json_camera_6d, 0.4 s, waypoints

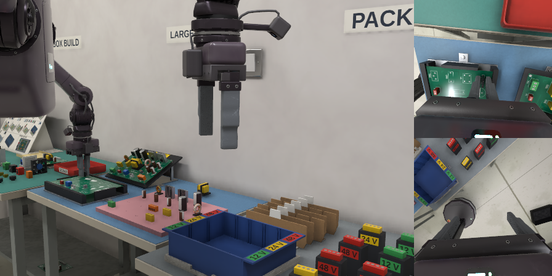R 13 -7 603, 0 99 16, 24 15 -96, 110. L -451 126 1589, 0 99 16, 68 -12 72, 12. Base. Camera 409, 0 -99 -16
{"right": {"position": [0.013, -0.007, 0.603], "rotation": [0.970, -0.034, 0.242, 0.244, 0.152, -0.958], "gripper": 0.110}, "left": {"position": [-0.451, 0.126, 1.589], "rotation": [-0.731, -0.103, 0.674, 0.682, -0.116, 0.722], "gripper": 0.012}, "base": [0.000, 0.000, 0.000]}

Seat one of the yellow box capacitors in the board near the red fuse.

{"right": {"position": [0.013, -0.007, 0.603], "rotation": [0.970, -0.035, 0.242, 0.244, 0.153, -0.958], "gripper": 0.110}, "left": {"position": [-0.450, 0.112, 1.586], "rotation": [-0.732, -0.112, 0.672, 0.681, -0.115, 0.723], "gripper": 0.012}, "base": [0.000, 0.000, -0.001]}
